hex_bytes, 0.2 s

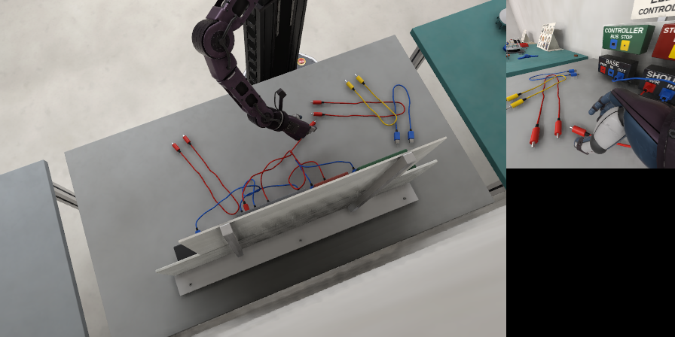R 156 1150 519, 40 77 49, 77 0 -63, 28, tips 13 11 104, 13 67 105, 5 37 62, -9 33 56, -18 33 50. Base. Camera 2058, -2 95 30, 100 2 0

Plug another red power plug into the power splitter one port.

7E87FB83880E7F77ECA59800800800800800800800800800800800800800800800800800800
